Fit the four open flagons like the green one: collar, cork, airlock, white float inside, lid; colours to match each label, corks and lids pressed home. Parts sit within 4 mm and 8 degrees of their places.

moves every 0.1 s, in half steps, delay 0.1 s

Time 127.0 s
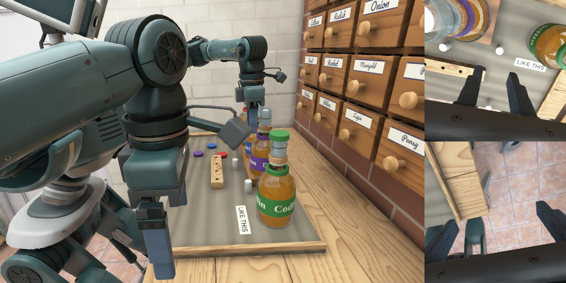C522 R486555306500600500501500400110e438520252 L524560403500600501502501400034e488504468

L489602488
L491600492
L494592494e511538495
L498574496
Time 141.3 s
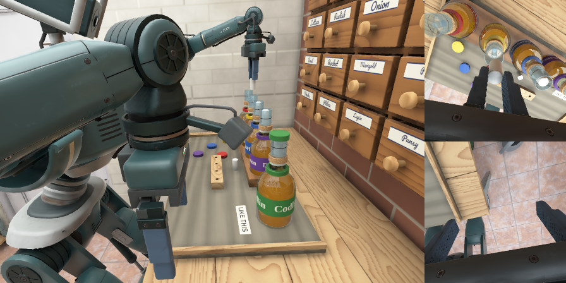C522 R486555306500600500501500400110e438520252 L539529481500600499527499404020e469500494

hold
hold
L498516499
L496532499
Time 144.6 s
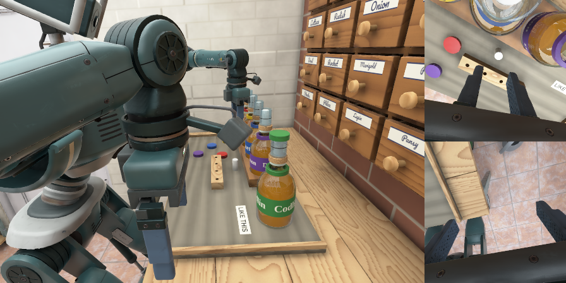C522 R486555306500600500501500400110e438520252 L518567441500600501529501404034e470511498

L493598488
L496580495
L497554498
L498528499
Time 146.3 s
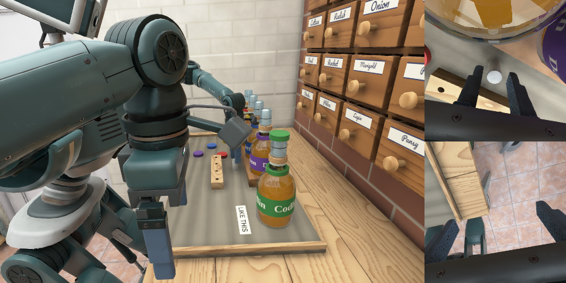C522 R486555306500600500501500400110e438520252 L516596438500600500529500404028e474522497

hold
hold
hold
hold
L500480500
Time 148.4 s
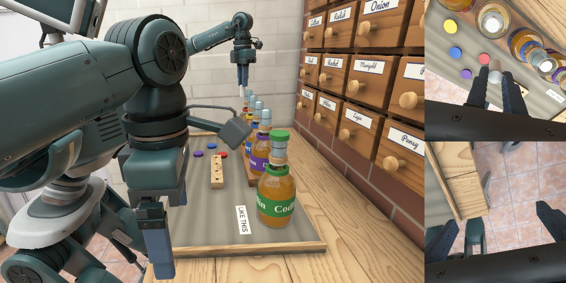C522 R486555306500600500501500400110e438520252 L528531476500600500541500409020e462502501

L529464597502490501500
L530478598503490499500
L530492598503490499500
L527506596503490499500
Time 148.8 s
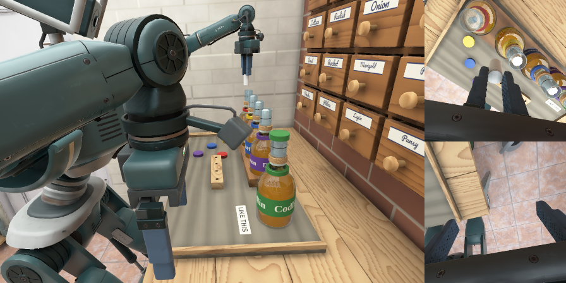C522 R486555306500600500501500400110e438520252 L534525496500600499548500412020e465499497

L525518584503492499500
L519522561
L513518535503498499500
L506510516
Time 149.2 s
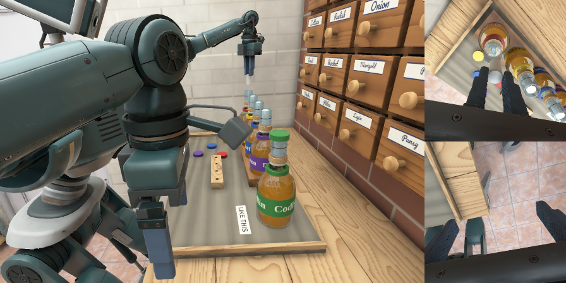C522 R486555306500600500501500400110e438520252 L538529510500600500551500414020e470500494

hold
hold
hold
L498516499
L499532497
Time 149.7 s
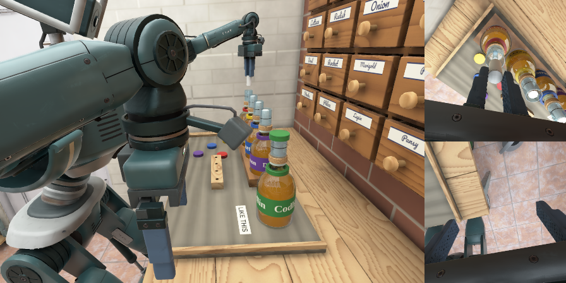C522 R486555306500600500501500400110e438520252 L539529510500600500551500414020e470501494

L499542497
L498542499
L500538500
L500532500
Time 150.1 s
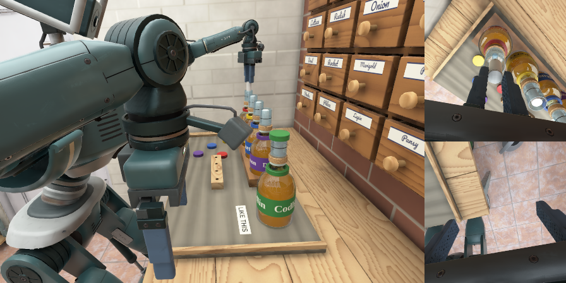C522 R486555306500600500501500400110e438520252 L538538510500600501551501414020e467505499

L500526500
L500522500
L500514500
hold
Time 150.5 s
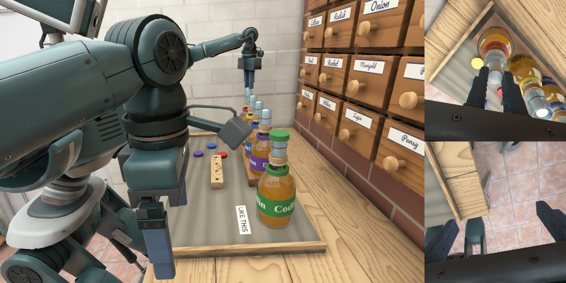C522 R486555306500600500501500400110e438520252 L538544510500600500551500414020e467507500

hold
hold
L500500500500500500511
hold
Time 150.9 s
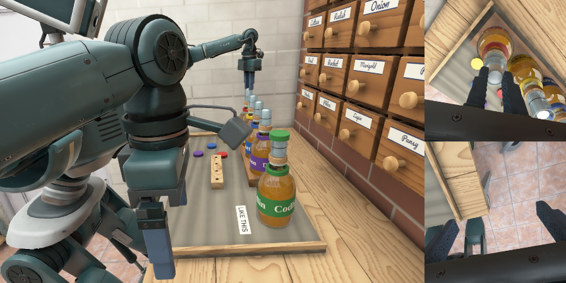C522 R486555306500600500501500400110e438520252 L538544510500600500551500414026e466507500

hold
hold
L498492499
L494478498
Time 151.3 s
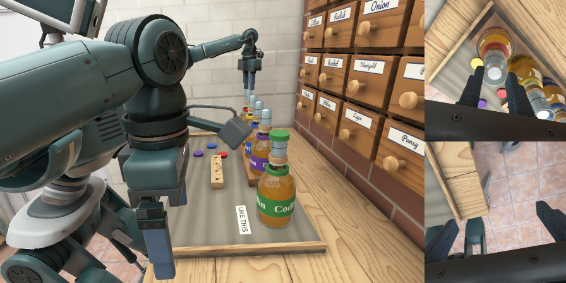C522 R486555306500600500501500400110e438520252 L538543510500600500551500414031e466507500

L480478491498506499510
L455496481498514499500e451500537
L432524476499520502517
L424546473499526502500
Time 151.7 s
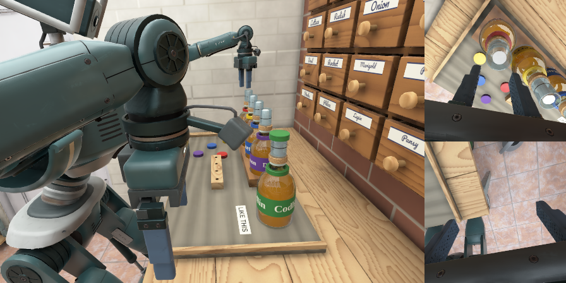C522 R486555306500600500501500400110e438520252 L529542507500600500544500410050e457508507

L425564471499528502510
L429572473500526500500
L433578474499524502500
L436582476499524502500
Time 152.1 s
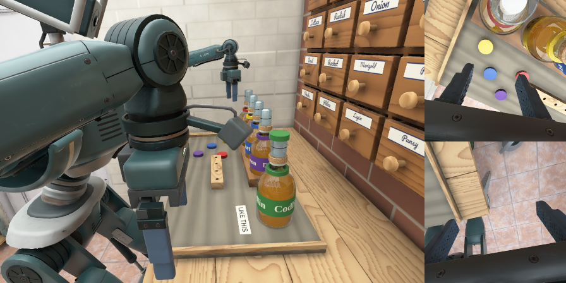C522 R486555306500600500501500400110e438520252 L514557501500600501526500403060e442517515

L442584478499522502500
L446586480497520501500
L449588482497520501500
L452590482500518500500
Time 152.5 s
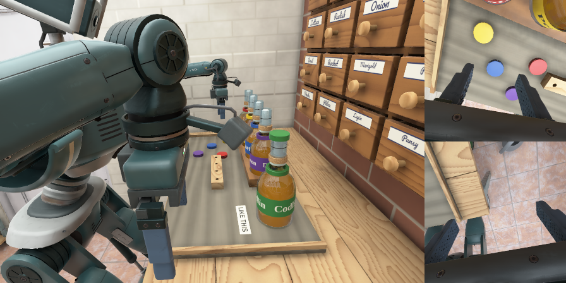C522 R486555306500600500501500400110e438520252 L503575497500600500510500401060e431525519

L458590484500514500500
L464584485500510500500
L471570490500508500500
L481546492
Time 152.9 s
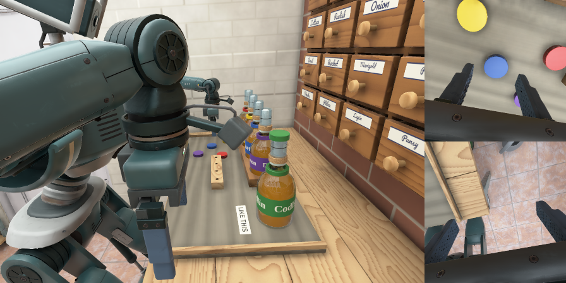C522 R486555306500600500501500400110e438520252 L495593494500600500502500400060e425528519

L491526496
hold
L498502499
hold
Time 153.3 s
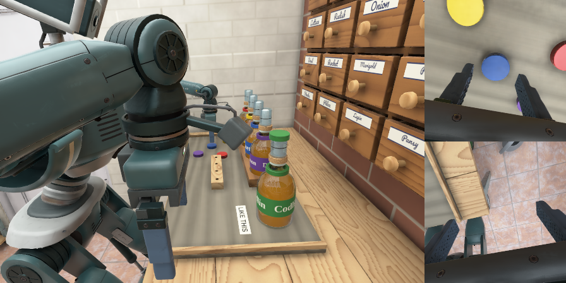C522 R486555306500600500501500400110e438520252 L493596494500600500501500400060e424528519

hold
L500514500
L498528499
L498532499
L497530501
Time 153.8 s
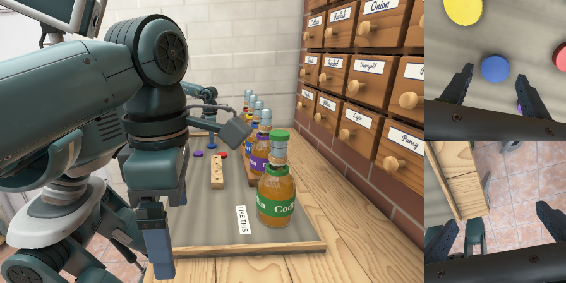C522 R486555306500600500501500400110e438520252 L493600493500600500502500400060e425529519

L499526502
L500520500
L501512498
hold
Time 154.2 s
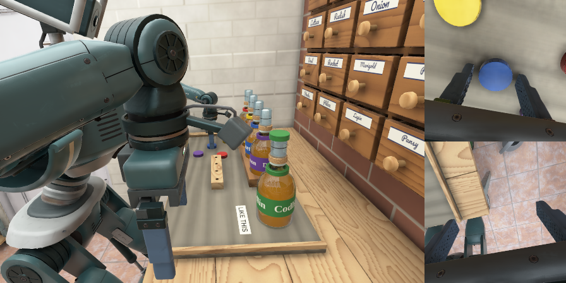C522 R486555306500600500501500400110e438520252 L493605493500600500502500400060e426529519

hold
L500500500500500500482
hold
hold
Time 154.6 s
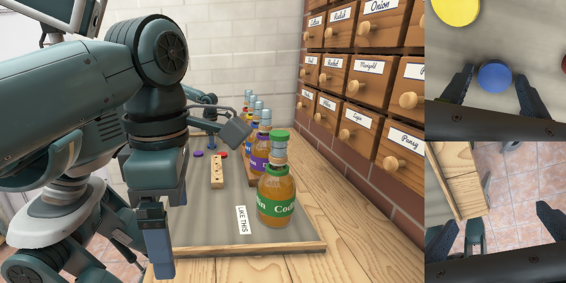C522 R486555306500600500501500400110e438520252 L493606493500600500502500400053e426529519

hold
hold
hold
L500480500
L504458498500500500496
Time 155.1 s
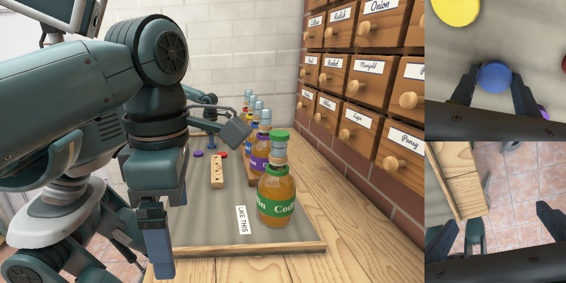C522 R486555306500600500501500400110e438520252 L493604493500600500502500400045e426529519

L515434488
L526418476500500500504
Re499500502 L536408469e537478496
L541406465499500502492
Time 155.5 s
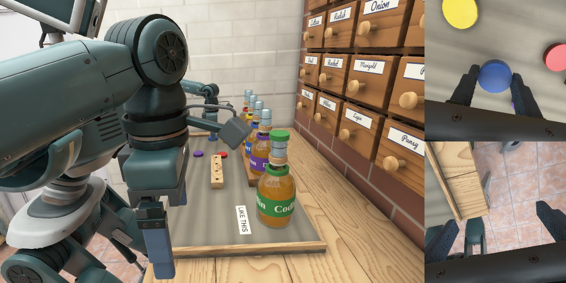C522 R486555306500600500501500400110e438520252 L497590490500600500501500400045e429526519

L545408463
L546412461500500500490
L550412459
L551410457e563452475
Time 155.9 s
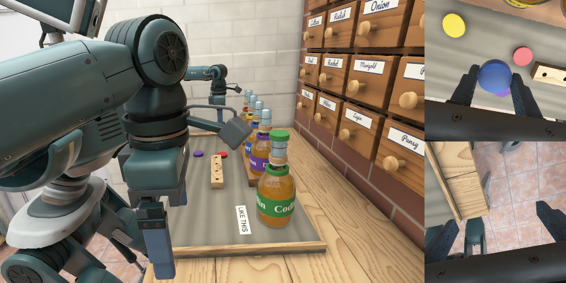C522 R486555306500600500501500400110e438520252 L506571482500600500501500400044e441519516

L552414455
L553416454500498500500
L555420450
L559422448
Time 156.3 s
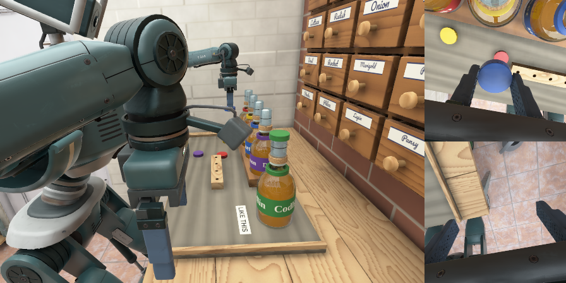C522 R486555306500600500501500400110e438520252 L517552472500600500502500400044e455509508

L561428445
L564436444
L565450443e560460432
L563464443
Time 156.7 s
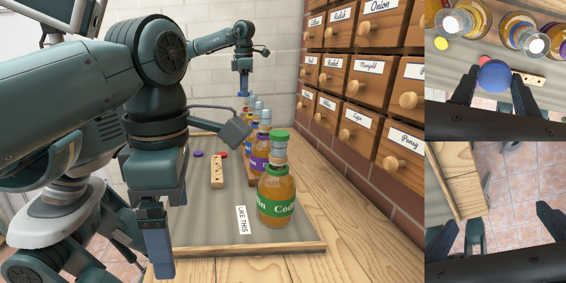C522 R486555306500600500501500400110e438520252 L530537460499600500502500400044e469500495

L549480456
L532494471
L515500488
hold
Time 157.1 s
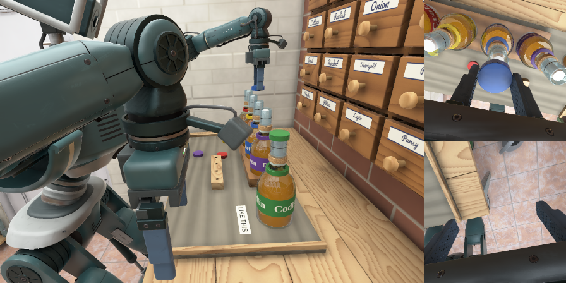C522 R486555306500600500501500400110e438520252 L539534452499600500502500400044e476498486

L500502500
L500502500
hold
hold
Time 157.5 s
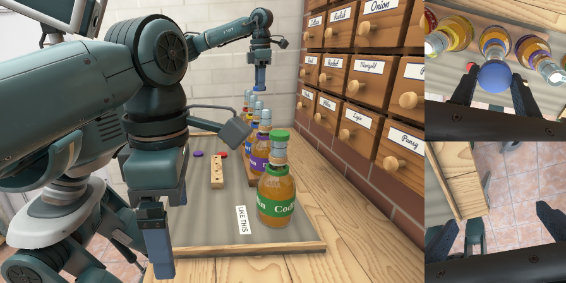C522 R486555306500600500501500400110e438520252 L539534452500600500502500400044e476498486

L497520501
L496540499
L497546501
L500540500
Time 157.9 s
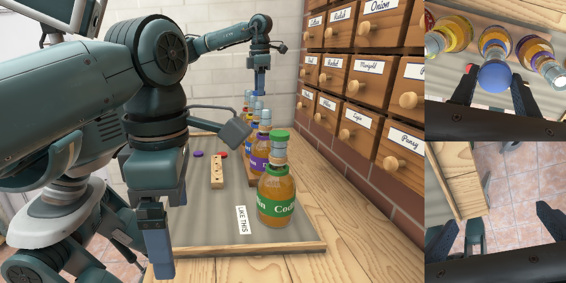C522 R486555306500600500501500400110e438520252 L539540452500600500502500400044e475501488

L501532498
L500524500
hold
L500504500
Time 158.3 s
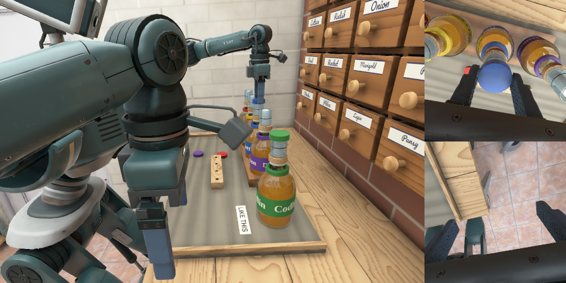C522 R486555306500600500501500400110e438520252 L539545451500600500502500400044e475503489

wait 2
L500510500
L500520500
L500526500500500500500
L500532500
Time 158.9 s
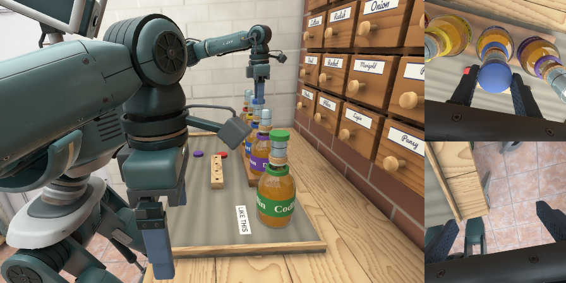C522 R486555306500600500501500400110e438520252 L539545451501600500502500400044e475503490

hold
hold
hold
L500516500
L500502500499500504513
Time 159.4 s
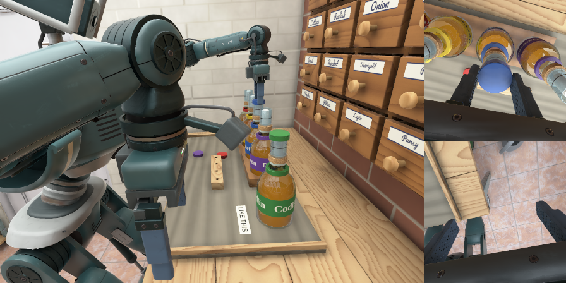C522 R486555306500600500501500400110e438520252 L539546451501600500502500400044e475503490

L500500500
L500498500
hold
L500494500
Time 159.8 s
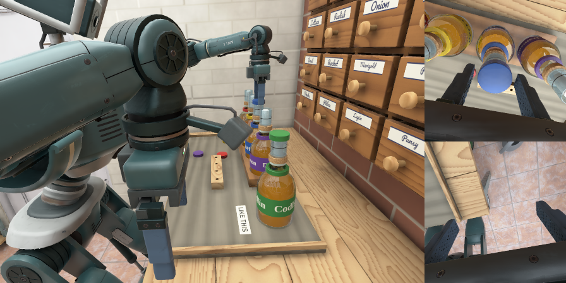C522 R486555306500600500501500400110e438520252 L539545451500600500502500400057e476503489

L500478500
L494460501e492478497
L475450512501492498500
L454456522500482500503
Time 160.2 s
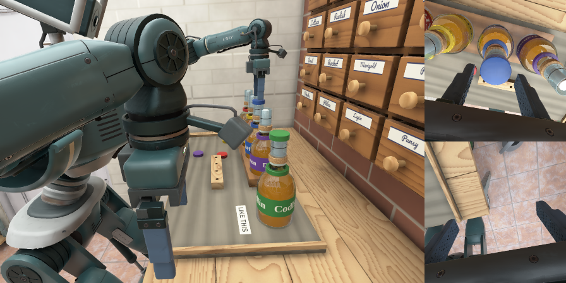C522 R486555306500600500501500400110e438520252 L537538452500600500504500400057e474499490

L435490531498472499500
L428528536500466500500
L428560536499464502500
L434580530499468502500
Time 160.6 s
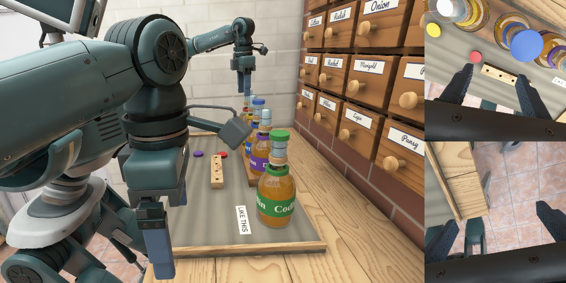C522 R486555306500600500501500400110e438520252 L522542460501600500527500404060e462503502

L443592527499472502500e447540546
L451596522500476500500e454538536
L459602518500480500500e460540531
L464606517499484502500
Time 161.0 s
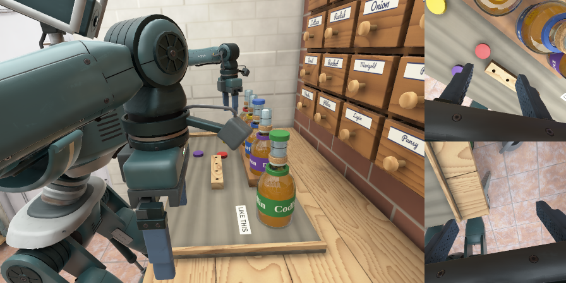C522 R486555306500600500501500400110e438520252 L511563465501600500544500410060e452512511

L471606514499488502500
L475606512500492500500
L480604508500494500500
L484596506
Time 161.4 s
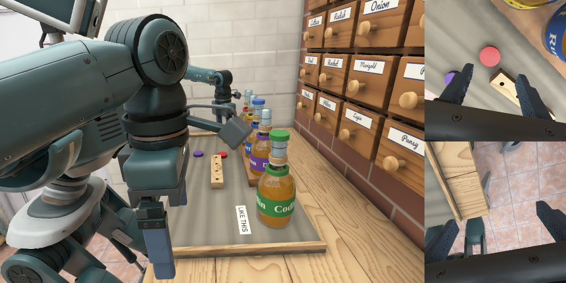C522 R486555306500600500501500400110e438520252 L506585467500600500551500414060e448520514

L489570505
L493544503e504502498
L497520501e504498498
hold
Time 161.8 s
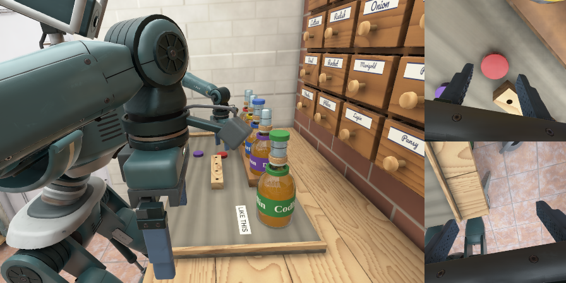C522 R486555306500600500501500400110e438520252 L505596468500600500551500414060e449522514

hold
hold
L500514500
L498528499
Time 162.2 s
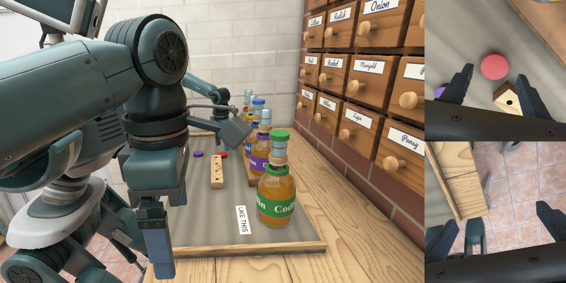C522 R486555306500600500501500400110e438520252 L505597468500600500551500414060e449522514

L497534501
L500532500
L500526500
L500520500
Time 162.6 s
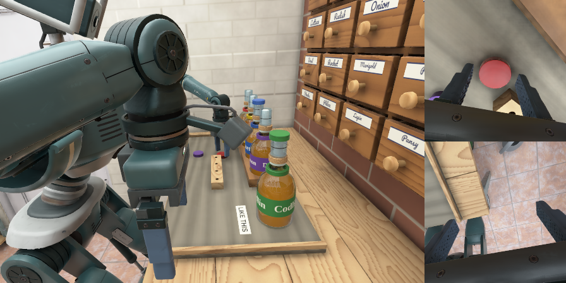C522 R486555306500600500501500400110e438520252 L505604468500600500551500414060e450524513

L500512500
hold
L500500500
L500500500500500500481
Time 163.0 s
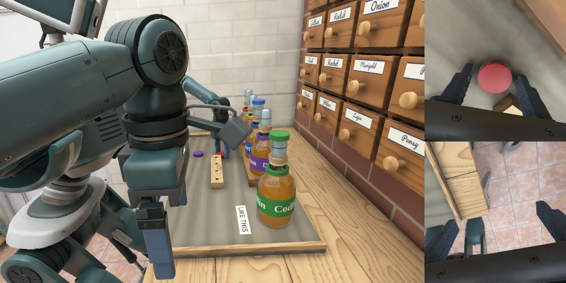C522 R486555306500600500501500400110e438520252 L505606468500600500551500414060e451525513

hold
hold
hold
hold
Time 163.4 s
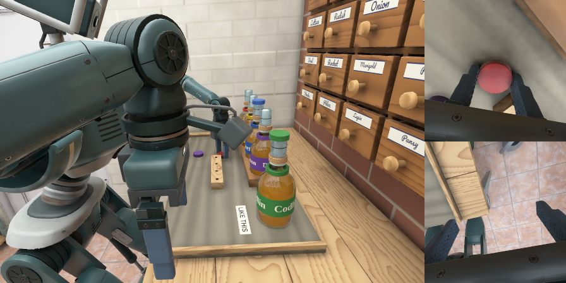C522 R486555306500600500501500400110e438520252 L505606468500600500551500414045e451525513

hold
L500480500
L502460501
L507434507
L513418516500500500504
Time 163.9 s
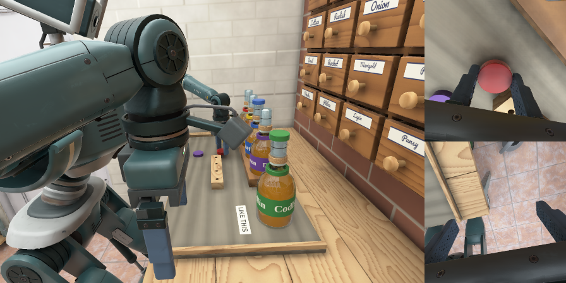C522 R486555306500600500501500400110e438520252 L505598468500600500551500414045e449523514

L521408526
L526406532502500501492e492476502
L530406537e496472499
L531408540500500500490e503472495
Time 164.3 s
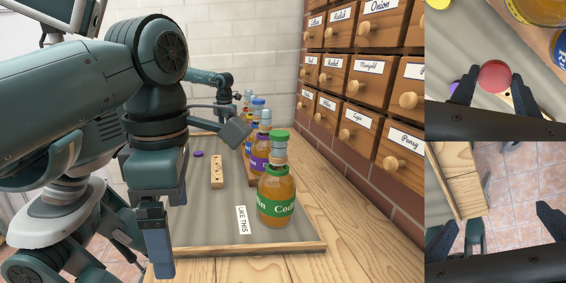C522 R486555306500600500501500400110e438520252 L511575476500600500551500414045e447518514

L533412544500498500500
L537414545
L538414547
L538416550
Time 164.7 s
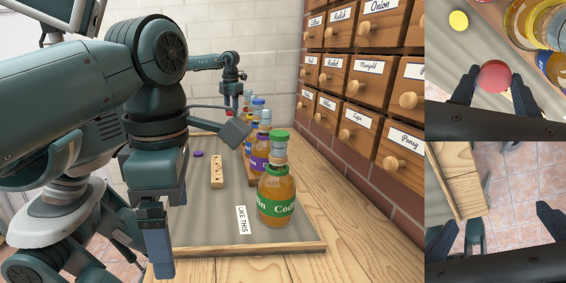C522 R486555306500600500501500400110e438520252 L518559484500600499551499414045e449513512

L541420554
L544422556503500499500
L547428559
L550434562
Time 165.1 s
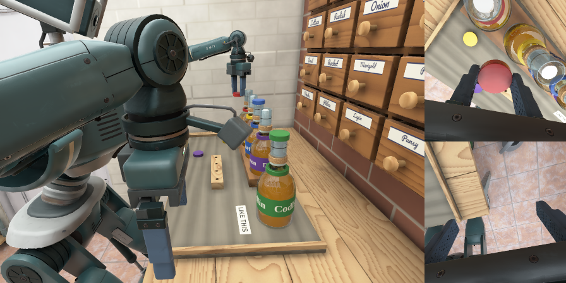C522 R486555306500600500501500400110e438520252 L527542496500600500551500414045e456507507

L552448566e549464456
L548464564503500499500
L538482550
L524496533
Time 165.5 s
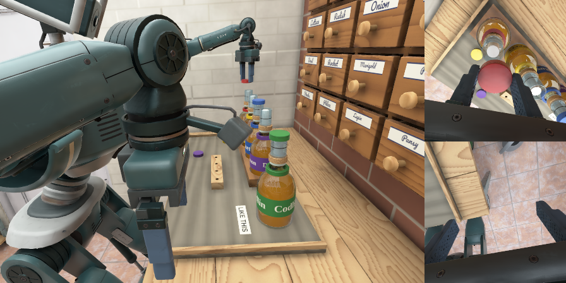C522 R486555306500600500501500400110e438520252 L537533508500600499551499414045e466502498

L512502518
hold
hold
hold
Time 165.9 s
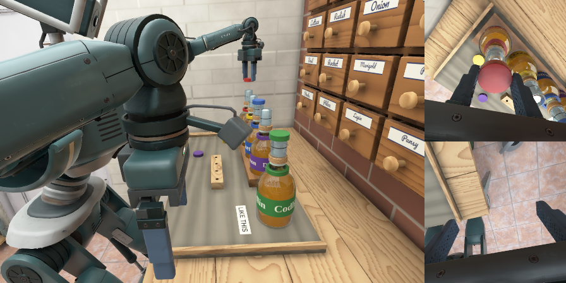C522 R486555306500600500501500400110e438520252 L539534510500600500551500414045e468502496

L498522499
L497540498
L497546498
L498538499
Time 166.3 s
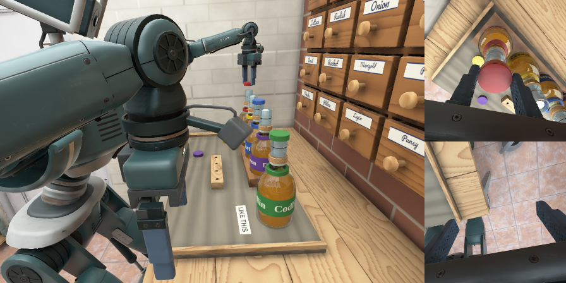C522 R486555306500600500501500400110e438520252 L538540510500600500551500414045e466504499

L500532500
L500524500
L500514500
hold
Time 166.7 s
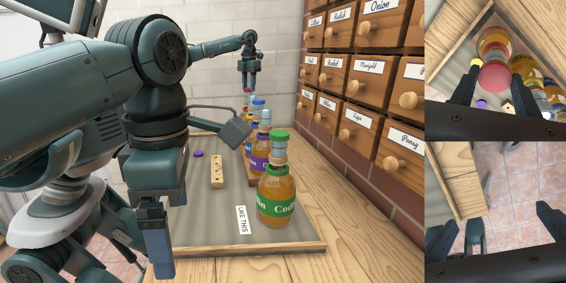C522 R486555306500600500501500400110e438520252 L538545510500600500551500414045e465507501

hold
hold
L500510500
L500520500
L500526500
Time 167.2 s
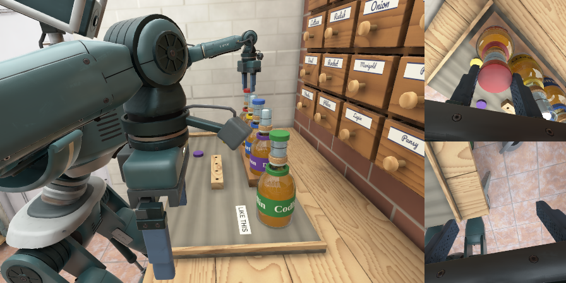C522 R486555306500600500501500400110e438520252 L538545510501600500551500414045e465507501

L501530503
L501530503
hold
hold
L500514500
